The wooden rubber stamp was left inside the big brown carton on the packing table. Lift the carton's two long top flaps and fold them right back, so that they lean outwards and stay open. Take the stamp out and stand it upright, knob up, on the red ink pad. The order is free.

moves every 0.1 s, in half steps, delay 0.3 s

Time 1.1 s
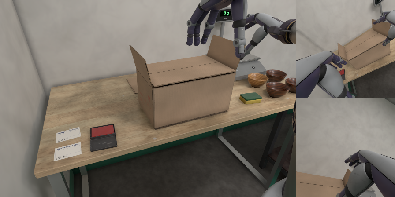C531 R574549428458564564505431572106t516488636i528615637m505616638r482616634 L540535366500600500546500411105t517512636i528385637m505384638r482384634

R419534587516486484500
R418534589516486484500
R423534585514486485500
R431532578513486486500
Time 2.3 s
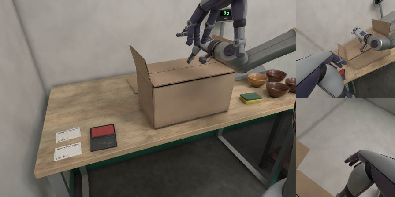C531 R538564467459556572473417549106t516488636i528615637m506616638r482616634 L540535366500600500546500411105t517512636i528385637m505384638r482384634

R495540513
R494550515502502501500
R495548513
R496544511500502500500
R495536509
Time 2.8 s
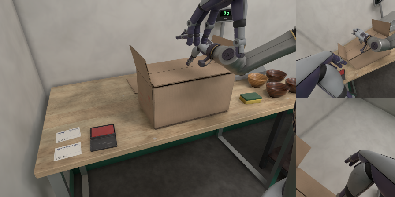C531 R537570469459555573473416548106t516488636i528615637m506616638r482616634 L540535366500600500546500411105t517512636i528385637m506384638r482384634

R494532510500504500500
R496524514
R493514519501502498500
R492502521500502500500
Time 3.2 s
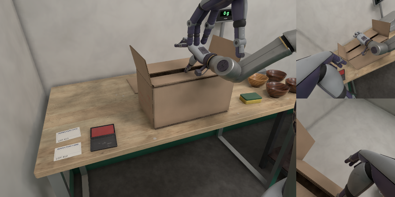C531 R536578471460555574474416548106t516488636i528615637m505616638r482616634 L540535366500600500546500411105t517512636i528385637m506384638r482384634

R493492519500502500500
R495482516
R496474511502498501500
R498464508
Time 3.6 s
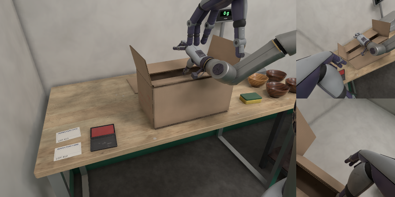C531 R535582475462554575475416548106t516488636i528615637m505616638r482616634 L540535366500600500546500411105t517512636i528385637m505384638r482384634

R498458508502498501500
R496452511503496502500
R492446521503496502500t500502501
R490440533503496502500
